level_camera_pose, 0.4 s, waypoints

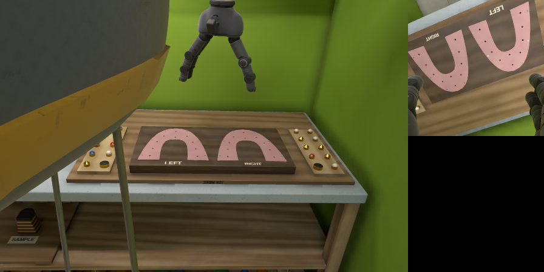R 44 262 817, -1 100 0, -92 -1 39, 152, tips 0 -92 177, 15 90 178, -15 90 178. Base. Camera 484, 2 47 88, 100 -4 0
R511565454499600500408499539152t500500500i500500500m500500500 B500500500

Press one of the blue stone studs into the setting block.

R509565454500600500408500539152 B471589499
